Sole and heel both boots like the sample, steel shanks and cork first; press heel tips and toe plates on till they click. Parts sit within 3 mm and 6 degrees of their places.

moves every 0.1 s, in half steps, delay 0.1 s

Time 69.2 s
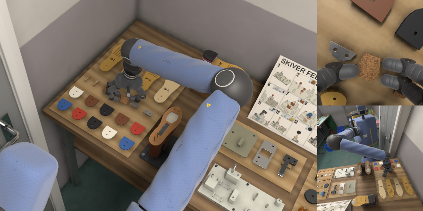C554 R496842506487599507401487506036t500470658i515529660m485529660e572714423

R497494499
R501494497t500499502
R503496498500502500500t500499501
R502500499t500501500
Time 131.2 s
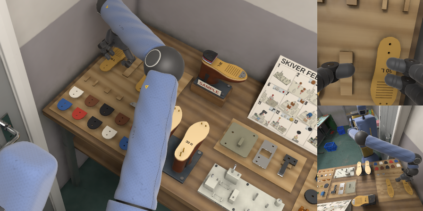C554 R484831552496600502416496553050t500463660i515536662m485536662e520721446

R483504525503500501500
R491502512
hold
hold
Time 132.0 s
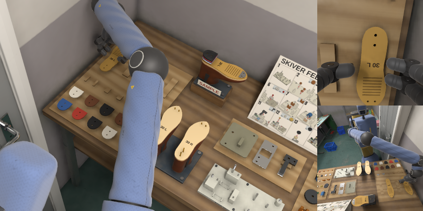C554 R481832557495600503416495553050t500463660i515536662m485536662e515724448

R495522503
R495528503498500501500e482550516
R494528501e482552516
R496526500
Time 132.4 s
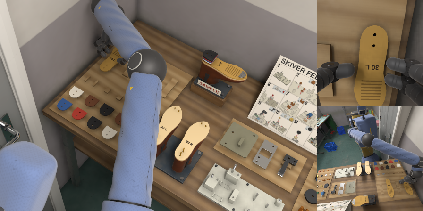C554 R480838558495600502416494553050t500463660i515536662m485536662e514731450

R497514499
R498506497
R498500497499500498500
hold
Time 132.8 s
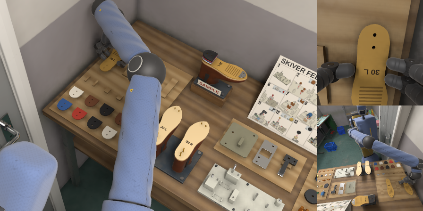C554 R480841559495600502416494553050t500463660i515536662m485536662e514732450

hold
hold
Rt500504498i500496498m500496498
Rt500505498i500495498m500495498
Rt500504499i500495499
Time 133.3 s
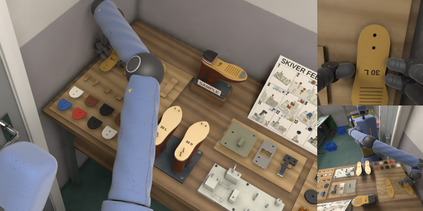C554 R480841559495600502416495553048t500464660i515535661m485535662e513733450

Rt500497501i500499500m500499500
Rt500501500i500497499m500497499
Rt500505498i500495498m500494498
Rt500509497i500493497m500492497
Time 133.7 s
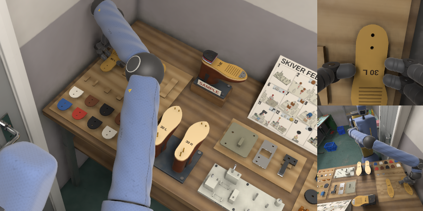C554 R480841559495600502416495553045t500465659i515532660m485532661e513733450

R497490499
R498480497t500509496i500492497
R499464494
R503450489
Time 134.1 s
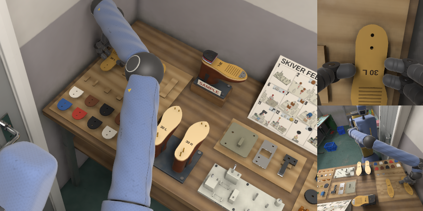C554 R480839559495600502416495553044t500465659i515532660m485532660e513732450

R507436481
R513430468
R522434451
R529442437e570444468
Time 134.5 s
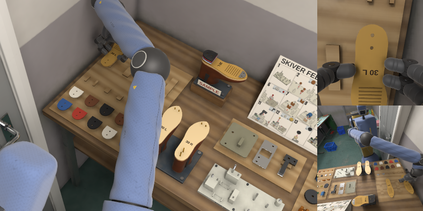C554 R482827555496600502416495553044t500465659i515532660m485532660e518722447

R537454423e583446460
R540464414
R544474409497500499500
R545476406
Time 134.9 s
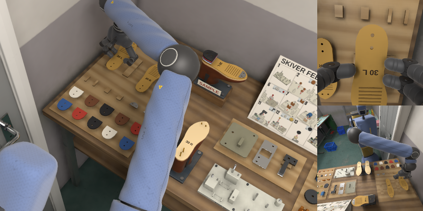C554 R490817539496600503416495553044t500465659i515532660m485532660e539709437

R544476404
R542478405e580474448
R542478405497500499500
R544476404
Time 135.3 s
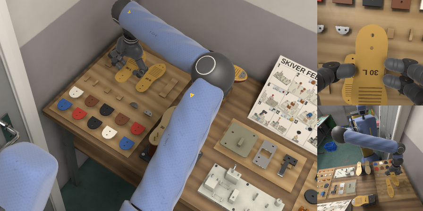C554 R500812519496600503416495553044t500465659i515532660m485532660e560702424

R545478406
R545478406e567484437
R543478407e561482436
R543476407
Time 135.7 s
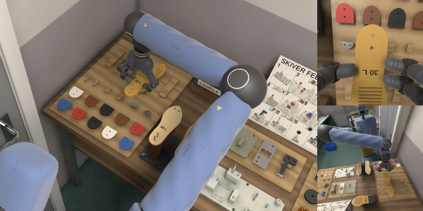C554 R512807496496600503415496553044t500465659i515532660m485532660e581696406

R545478406496502498500
R544480404
R542482405497500499500e554490424
R543488407e540470416
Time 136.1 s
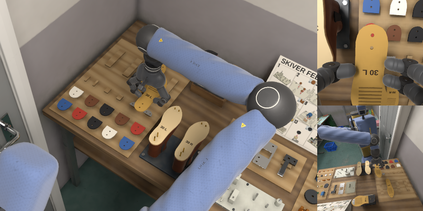C554 R521803478497600502416497554044t500465659i515532660m485532660e592694393

R541492411e536474421
R536496418e540494432
R532502433497500499500
R525504449
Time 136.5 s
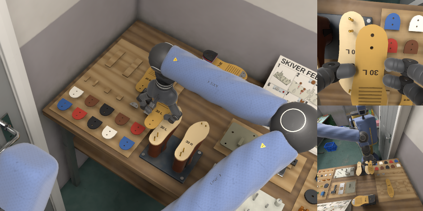C554 R530802458497600502416497554044t500465659i515532660m485532660e601690375

R514504465
R507502477
hold
hold
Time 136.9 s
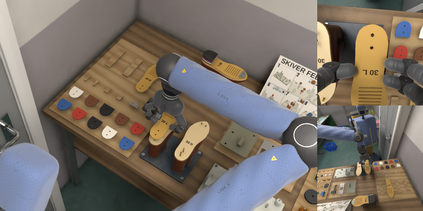C554 R535803450497600501416497554044t500465659i515532660m485532660e606692369

hold
R497498499
R496500500500504500500
R496504500
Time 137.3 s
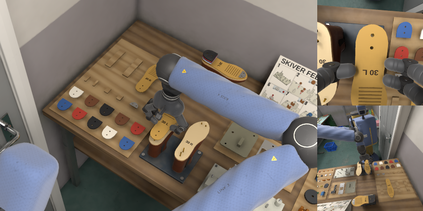C554 R535803450497600501416497554044t500465659i515532660m485532660e606692369

R496506500
R497506499
R496506498
R498508497
